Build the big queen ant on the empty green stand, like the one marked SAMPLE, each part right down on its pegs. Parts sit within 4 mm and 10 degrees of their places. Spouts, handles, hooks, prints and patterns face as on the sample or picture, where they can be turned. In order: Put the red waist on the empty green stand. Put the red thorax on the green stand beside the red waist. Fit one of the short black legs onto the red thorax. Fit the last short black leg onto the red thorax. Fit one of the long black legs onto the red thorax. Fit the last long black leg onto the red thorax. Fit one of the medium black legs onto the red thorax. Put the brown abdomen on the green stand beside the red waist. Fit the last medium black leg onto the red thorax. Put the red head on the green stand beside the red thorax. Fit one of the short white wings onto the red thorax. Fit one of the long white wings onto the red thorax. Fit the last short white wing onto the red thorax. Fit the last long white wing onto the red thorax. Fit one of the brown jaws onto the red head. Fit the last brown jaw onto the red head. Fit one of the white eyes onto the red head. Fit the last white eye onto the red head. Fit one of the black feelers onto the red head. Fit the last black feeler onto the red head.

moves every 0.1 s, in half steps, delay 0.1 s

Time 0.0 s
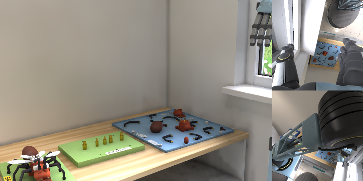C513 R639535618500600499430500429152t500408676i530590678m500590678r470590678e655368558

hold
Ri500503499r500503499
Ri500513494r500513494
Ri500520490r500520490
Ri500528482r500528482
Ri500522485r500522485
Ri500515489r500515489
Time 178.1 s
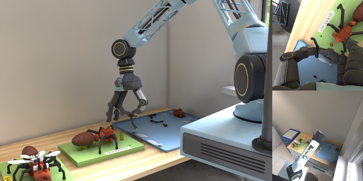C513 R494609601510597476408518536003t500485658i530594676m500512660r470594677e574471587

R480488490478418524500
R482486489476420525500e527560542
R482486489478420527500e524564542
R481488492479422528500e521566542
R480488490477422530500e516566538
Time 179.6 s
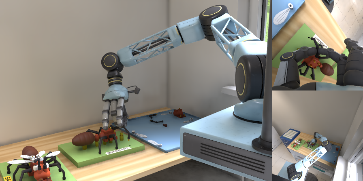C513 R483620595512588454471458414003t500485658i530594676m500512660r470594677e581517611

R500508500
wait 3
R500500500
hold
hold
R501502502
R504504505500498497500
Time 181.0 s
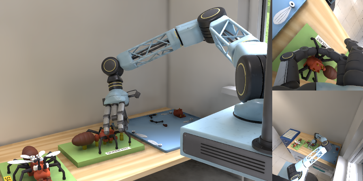C513 R483624596513588454471459414003t500485658i530594676m500512660r470594677e580519611

hold
R500502500
hold
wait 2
R500502500t500507496i500501500m500490495r500501499
R500504500499502498500t500508495m500488494
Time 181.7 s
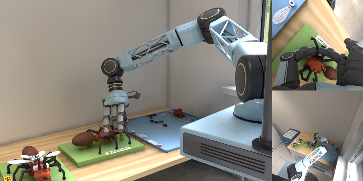C513 R483625596513588454471459414003t500485658i530594676m500512660r470594677e580519611

R498508501500502497500
R498512501499500496500m500487493
R497514500t500508495i500499500
R498516501e495516504
R498514501e500514503
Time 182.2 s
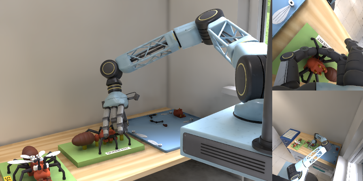C513 R483627596515587453470459414003t500486658i530595676m500512660r470595676e578520612

hold
R500510500
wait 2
R500504500t500504498m500492497r500499500
R500502500t500501500m500498500r500499500
R500500500t500499500m500501500r500501500
R500498500r500501500
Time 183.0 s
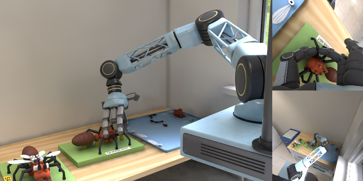C513 R483627596515587454470459414003t500486657i530594676m500512660r470594676e578521612

R498488504t500498500m500501500
R496476508m500501500
R498470507t500495500i500507497m500505500r500507497
R500472503i500518490r500516491
R501482502i500520489r500519489
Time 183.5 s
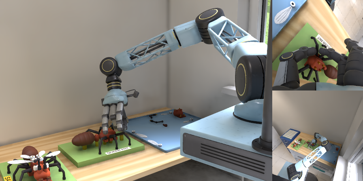C513 R483623597515587453470459414008t500484657i530595676m500514660r470597675e578519611

Ri500519488r500516489
R500500500t500499501i500514490r500514490
Ri500509492r500510492
Ri500506495
Rr500502498
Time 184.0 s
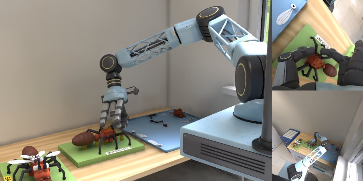C513 R483621598515587453470459414015t500480658i530621660m500518660r470622659e579517611

R501498502t500499500m500502500r500504496
R507484510502502499500t500495500m500505500
R516470525504504499500t500492500m500508500e522478496
R536474555509508498500t500489500m500510500e542476496
R557490582513514498500t500488501m500511500r500503497e552478496
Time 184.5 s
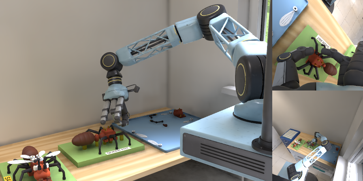C513 R484618600514588454468460414023t500476658i530625657m500522660r470621660e580515610

R569504603515518496500t500488504m500512504e555482496
R573508608516518498500t500488508m500512508e555484496
R573510611516518498500e554486495
R575512611518518497500r500503497e546490495
R575512611518518497500e542494496
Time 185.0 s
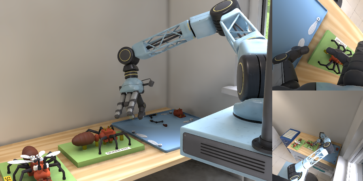C513 R501618625510593464455472415056t500460664i530625657m500539667r470621661e594511609

R574512609517518500500e542496496
R574512609517518500500r500503497e542500496
R574512609517520500500e538504497
R571510609517520500500r500503497e533506498
R574512609517520500500r500506494e532510499
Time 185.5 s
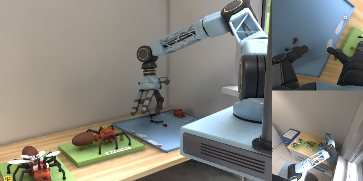C513 R520621653506597475441484421060t500458667i530624657m500541668r470619662e604511608

R573512611517518502500e530514500
R573512611517518502500e526516501
R574512609517520502500e521518502
R573512608517520502500e520524503
R568512604517518502500r500506495e514528505
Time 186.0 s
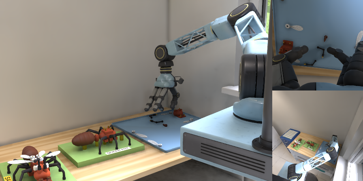C513 R540624681502599488428492431059t500458666i530624657m500541668r470619662e611516609

R562512596514516502500r500503497e509534506
R548514574511514502500r500503497
R536514555508510501500r500503497
R524514535507506502500
R512514523506504501500
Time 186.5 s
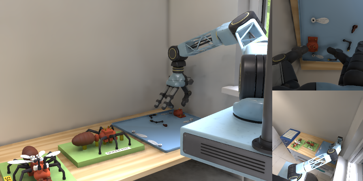C513 R555628703499600497419497441059t500458666i530624657m500541668r470622659e613524610

R506514511
R500514503
hold
hold
hold
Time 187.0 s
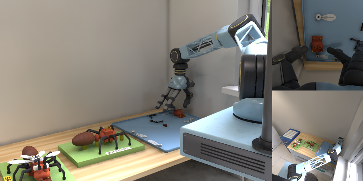C513 R556631707498600499418498442059t500458666i530624657m500541668r470624657e612526611

hold
hold
R500518500
R498536501
R498546501
R498538501t500502497m500498497
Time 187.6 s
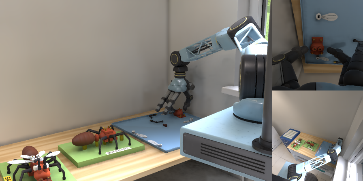C513 R556636707498600499418498442059t500458666i530624657m500541668r470624657e612528612

R500524500t500504495m500498499
R500514500t500503499i500499501m500494499r500498502
R500506500t500499500i500500499m500499498r500501500
R499504498t500501498m500499500
Rt500502501i500498501m500496499r500498502
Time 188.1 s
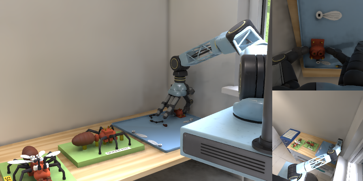C513 R556641707498600499418498442052t500461663i530623658m500536666r470625657e611532612

R500502500t500500499i500503497m500500498r500499500
Rt500502496m500497494
Rt500503495r500502498
Rm500497497
Rm500497499
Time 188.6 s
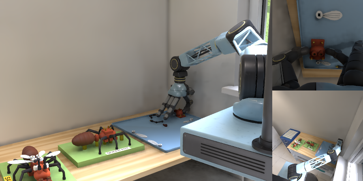C513 R556641707498600500418498442046t500464659i530620661m500533660r470620661e611532612

Rt500502500m500495500
R500500500t500498502m500498499
Rt500502502i500502498m500494498r500501499
Rt500506500i500498502m500489496r500497503
Rt500508498i500494505m500488495r500493506
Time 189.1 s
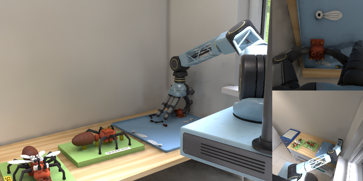C513 R556641707498600500418498442043t500464659i530620661m500530660r470621660e611532612

Ri500493505r500491507
Rt500508495i500493505m500487495r500491506
Ri500494504m500488496r500493505
Rt500510495i500493505m500486495r500494504
R499496498t500512495i500493504m500483494r500493504
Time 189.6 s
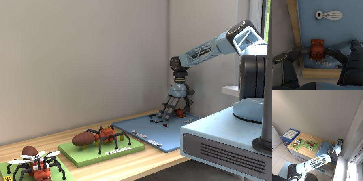C513 R556641707498600500418498442041t500465658i530610668m500530659r470610669e611532612

R488476491t500515494i500495503m500477490r500495503e506484495
R476456478500498500500i500499500r500496502e510468493
R456450451500484500500t500516494i500497502m500476490r500495502e512450489
R437460422500470500500i500496502e514442485
R424470402500458500500r500495502e512440483
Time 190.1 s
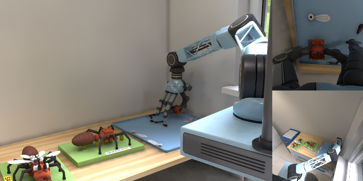C513 R550634700498600500423499437040t500466658i530604672m500529660r470601673e613526611

R421476391500452500500r500494502e511448484
R418478387500448500500i500498501e500452487
R419482385497448500500i500497501e494462489
R418480387497446500500e488466491
R419482388497446500500e482472493
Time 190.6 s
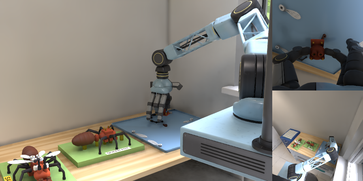C513 R529628672499600500456500410040t500466658i530598675m500529660r470594676e614512607

R418480387498448501500i500497501e481474494
R419480385498448501500e475478496
R421480387497448500500e466480498
R419482388497448500500e460484500
R418482387497448500500e456486501
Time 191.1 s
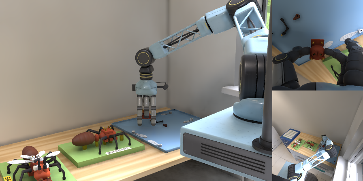C513 R508623643500600500502500400040t500466658i530595676m500529660r470594676e608505606

R421480387498448501500e453490500
R424484392498450501500e448494501
R429490401499454498500e447500502
R443502420499464498500e452508506
R458514441498474501500
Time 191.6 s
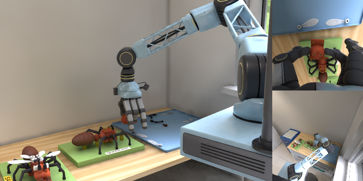C513 R489619616501600500545499411040t500466658i530595676m500529660r470594676e595502606

R478524467498484501500
R489528486
R495524496
R500516500498500501500
hold
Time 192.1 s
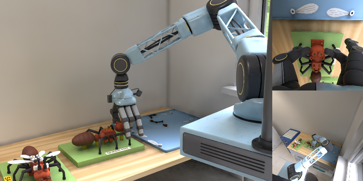C513 R484625610500600499553499415040t500466658i530595676m500529660r470594676e588505607

hold
R500500500
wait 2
R500500500
R499502498497500502500
R499504498495502504500
R500508500
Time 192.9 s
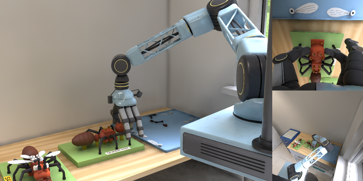C513 R484626610499600498553499415040t500466658i530595676m500529660r470594676e589507608

R500510500
R499512498
R500512500
R500512500
R500514500e498514504
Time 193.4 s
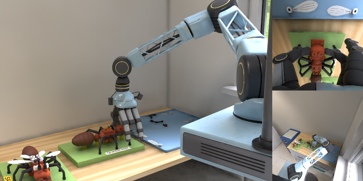C513 R484628610498600497553498415040t500467658i530595676m500529660r470594676e589508609

R499516498e498514504
R500518500e498514504
R499518498
hold
R500500500
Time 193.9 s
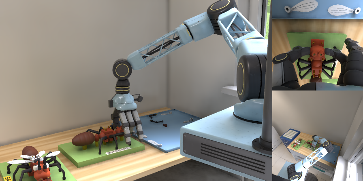C513 R484631610498600497553498415040t500467657i530595676m500530660r470594676e589510609

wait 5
Rt500511495m500481493
Rt500504498m500493498
R499500498t500499500m500499500
Rm500501500
Rt500499500
hold
Rt500497500i500504498m500503500r500504498
Rt500493506i500512494m500507504r500512494
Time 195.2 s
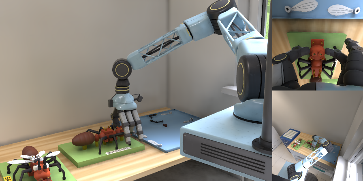C513 R484631610498600496553498415044t500464658i530595676m500532660r470594676e589510609

Ri500520489m500508506r500516491
Rt500496504i500520488m500505504r500521488
Rt500501500i500516489m500501501r500514491
Ri500510492r500511492
Ri500506494r500508494
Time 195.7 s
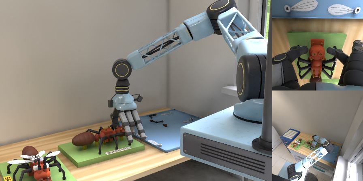C513 R484631610498600496553498415057t500459663i530618663m500539665r470616664e589510609

Rt500501500m500499500
R500496500i500503497r500504497
R500480500i500503497r500501499
R500462500i500503497
R500452500i500503497
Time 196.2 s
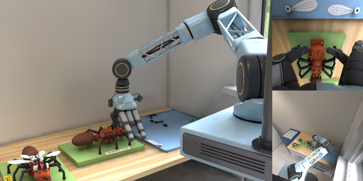C513 R484629610498600496553498415054t500460663i530620661m500538665r470624657e589509609

R500456500i500503497r500501499e508478491
R500472500i500506494e505490496
hold
hold
hold
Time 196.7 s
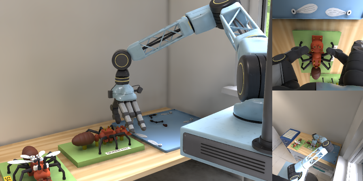C513 R484621610498600497553498415054t500460663i530619662m500538665r470625657e591504607

hold
R504484509500508500500t500502497m500498497
R512470523502518499500t500505495m500495495
R528474551502542499500t500508496m500492496
R542492573503564500500t500510497m500490497e531484492
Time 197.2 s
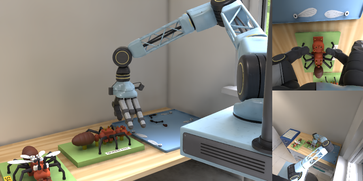C513 R486617613499600497545498411048t500463660i530619662m500534661r470625657e592502606

R552508593503578500500m500490499e535490494
R556510598503584500500m500495500e531492494
R555512601503586500500t500504501m500495500e524492495
R554514599504586502500t500504501m500495500e520496497
R558516601504584502500
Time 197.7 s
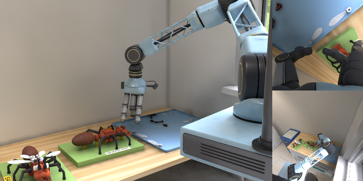C513 R499619637497600500475500403028t500473658i530619662m500524660r470625657e599499604

R557514600502584503500t500503500
R554514599502584503500t500500499m500498499e510504500
R554512599502586503500t500504497i500503497m500491496r500496504e508508501
R555514601504586505500t500502500i500506495m500500501r500501500e505510504
R557514600504584505500t500503499i500505496m500496499r500498501e504512505
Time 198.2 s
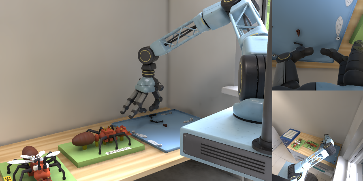C513 R514623663496600504415499448017t500476657i530618663m500517658r470624658e603500604

R555514601502584506500t500500501m500505502r500501499e500516507
R554514599502584506500i500503497r500502498e497522510
R554512599503586508500r500503497
R554514599503584508500r500504496
R555514601502584509500r500504496
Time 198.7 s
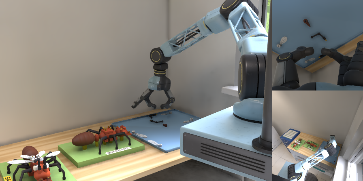C513 R528626689495600508403493521020t500477658i530624658m500520660r470621660e603505607

R554514599502584509500r500503497e489544516
R552514593502580509500
R545514584502572509500
R536514568502556506500r500503497
R526514551502542506500
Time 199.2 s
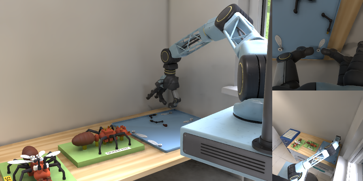C513 R542630713494599511440487579021t500477658i530624657m500521660r470620661e599516611

R518514534501528504500r500503497
R511516522501518502500r500503497
R504516509r500503497
R501514504502504499500r500503497
Rr500503497
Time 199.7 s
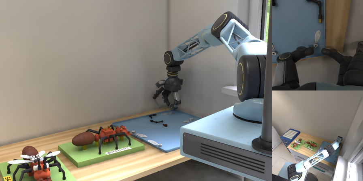C513 R545634719494599513456486589021t500477658i530624657m500521660r470617663e596524613

hold
Rr500505496
Rr500506495
hold
Rr500505496
